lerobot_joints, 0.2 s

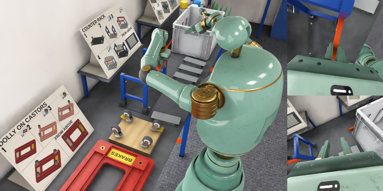R joints 31 63 2 124 80 -94 -122, 531 -402 304, 82 0 -58, -1 -100 0, 36. L joints 91 -3 -74 68 -139 114 -44, 518 -89 200, 3 -16 -99, -97 -25 1, 13. Torso joints 305. Base. Camera -228 993 1074, 48 -60 -64, -77 -63 1
{"right_j1.pos": 30.5, "right_j2.pos": 62.5, "right_j3.pos": 2.3, "right_j4.pos": 124.5, "right_j5.pos": 79.7, "right_j6.pos": -94.1, "right_j7.pos": -121.7, "right_grip.pos": 32, "left_j1.pos": 91.2, "left_j2.pos": -3.0, "left_j3.pos": -74.2, "left_j4.pos": 68.1, "left_j5.pos": -139.0, "left_j6.pos": 113.7, "left_j7.pos": -43.8, "left_grip.pos": 12, "t1.pos": 305.0, "forward.pos": 0.0, "left.pos": 0.0, "turn_left.pos": 0.0}

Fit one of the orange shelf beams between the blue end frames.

{"right_j1.pos": 30.7, "right_j2.pos": 62.5, "right_j3.pos": 2.2, "right_j4.pos": 124.4, "right_j5.pos": 79.7, "right_j6.pos": -94.0, "right_j7.pos": -121.8, "right_grip.pos": 32, "left_j1.pos": 88.1, "left_j2.pos": -0.6, "left_j3.pos": -72.6, "left_j4.pos": 72.3, "left_j5.pos": -139.9, "left_j6.pos": 110.6, "left_j7.pos": -41.4, "left_grip.pos": 0, "t1.pos": 305.0, "forward.pos": 0.0, "left.pos": 0.0, "turn_left.pos": 0.0}
